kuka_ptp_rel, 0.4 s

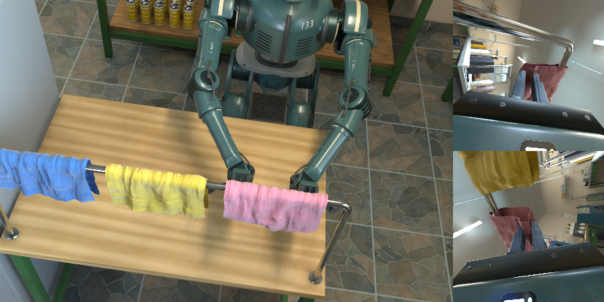R joints 84 4 -109 39 -44 -59 51, 785 -90 1097, 85 -1 53, 53 0 -85, 14. L joints 86 2 -121 37 -37 -61 57, 785 90 1081, 85 -1 52, -52 1 85, 14. Torso joints 335. Base. Camera 1479 -118 2210, -61 -1 -79, -11 99 7

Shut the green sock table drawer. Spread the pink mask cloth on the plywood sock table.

R: PTP_REL {A1 0.05, A2 0.04, A3 0.05, A4 0.09, A5 0.03, A6 0.02, A7 -0.07}
R: GRIP(8.1)
L: PTP_REL {A1 -0.04, A2 -0.18, A3 0.05, A4 -0.40, A5 -0.03, A6 0.20, A7 0.05}
L: GRIP(8.8)
